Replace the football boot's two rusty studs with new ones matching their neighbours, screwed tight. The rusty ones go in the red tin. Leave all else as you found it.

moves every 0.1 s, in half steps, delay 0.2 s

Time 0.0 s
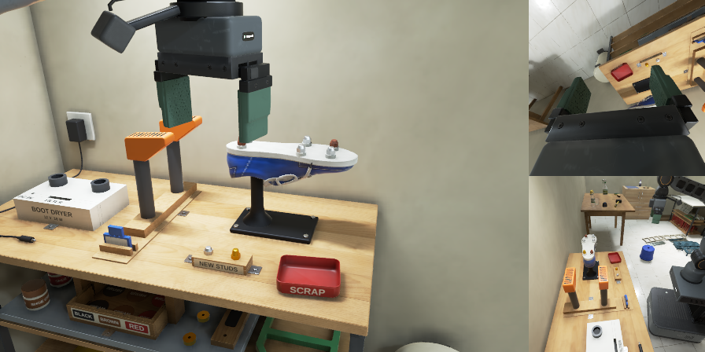C523 R485527355501600501416500554094e440507289

hold
B504500501
B513500505
B526500511
B538501517
B548501521
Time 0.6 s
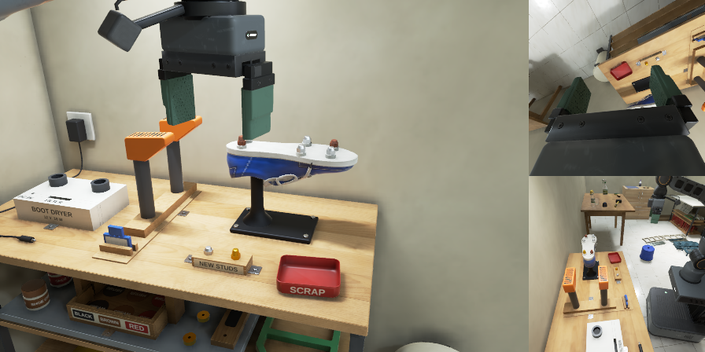C523 R487527360501600501415500553094e443507294

B556501522
B561501523
B563502525
B562502526
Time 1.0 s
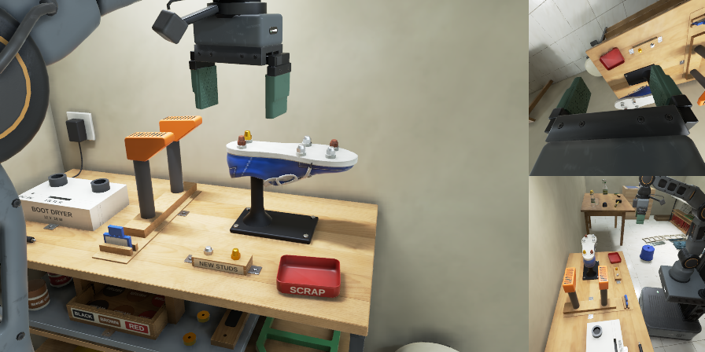C523 R492527381501600501412500548094e450507309

B558501523
B550501518
B542501516
B531501513
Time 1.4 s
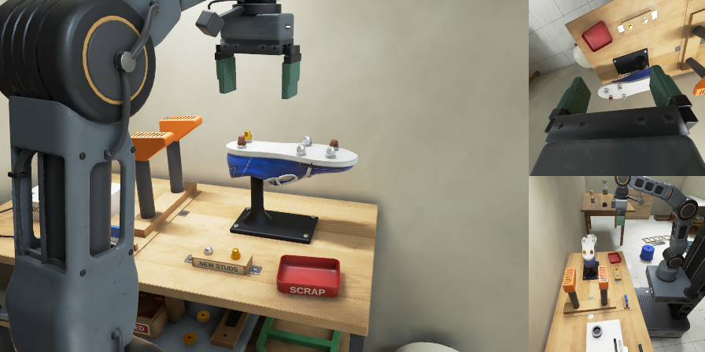C523 R497527411501600501409500541094e462507339

B518500506
hold
hold
hold
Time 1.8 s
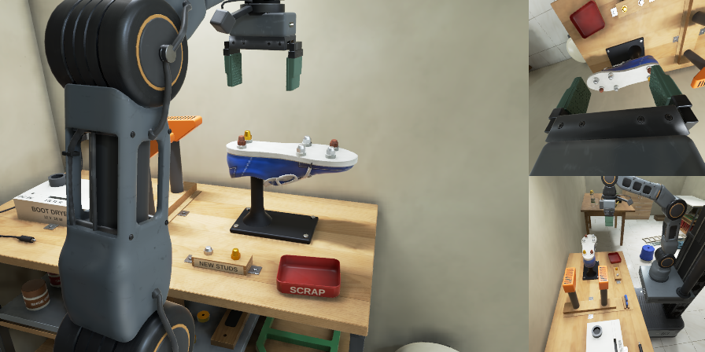C523 R498528420500600501408500539094e465507347

hold
hold
hold
R500494500e500494500
R500480500e500480500
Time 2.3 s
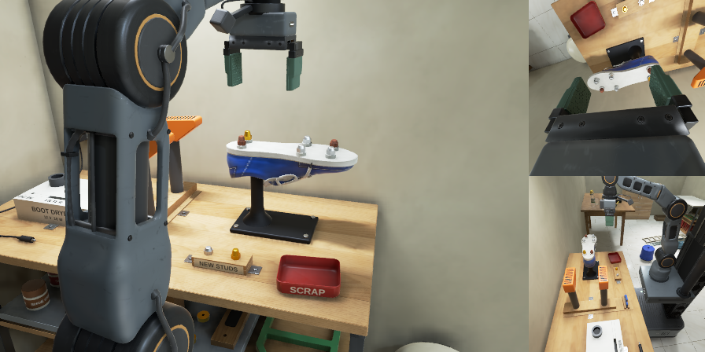C523 R498527420500600501408500539094e465507347

R500464500e500466500
R500452500e501460502
R500450500e503460503
R500454500e501460502
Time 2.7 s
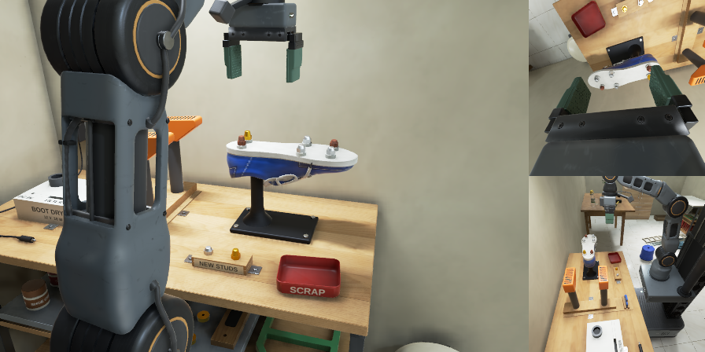C523 R498522420501600501408500539094e465501347

R500458500e500458500
R500460500e500458500
R500462500e499458498
R500460500e500458500
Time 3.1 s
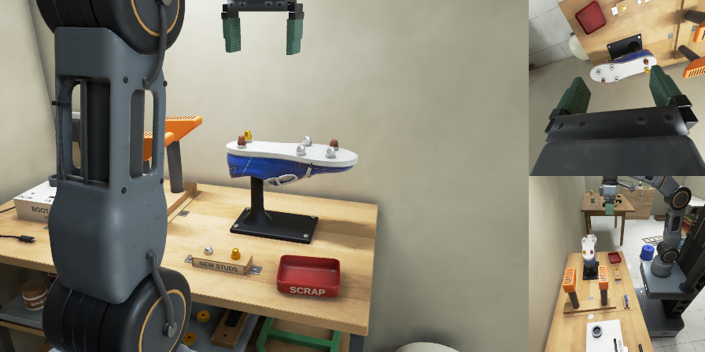C523 R498513420500600501408500539094e465494348

R502464499e499458498
R502478499e499466496
hold
hold
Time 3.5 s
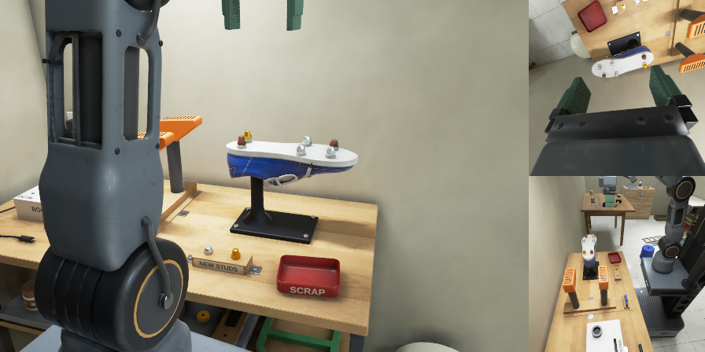C523 R498504420501600501408500539094e465485347

hold
hold
hold
R495512515500522500460
